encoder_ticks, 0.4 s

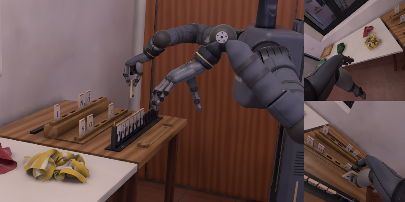R joints 88 63 -89 126 -130 87 -94, 503 -270 191, 3 -1 -100, 93 -37 3, 3, tips 15 37 124, 24 55 125, 6 56 125, -10 40 58, -21 40 53. L joints -13 69 50 127 78 -97 20, 381 438 293, 0 0 -100, -100 0 0, 96, tips 15 12 123, 21 -106 124, 4 -106 125, -13 -107 122, -28 -104 102. Torso joints 648. Base. Camera 515 1777 654, -5 -97 -25, -100 3 6
3053,2767,1034,3485,571,3034,976,3,15,37,124,24,55,125,6,56,125,-10,40,58,-21,40,53,1902,2832,2622,3489,2941,946,2272,96,15,12,123,21,-106,124,4,-106,125,-13,-107,122,-28,-104,102,648,0,0,2048

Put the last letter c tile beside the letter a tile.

2972,2838,993,3598,469,3019,1050,0,17,54,118,22,45,121,6,48,121,-10,42,56,-21,41,51,1901,2832,2620,3488,2940,947,2272,96,15,12,123,21,-106,124,4,-106,125,-13,-107,122,-28,-104,102,648,0,0,2048
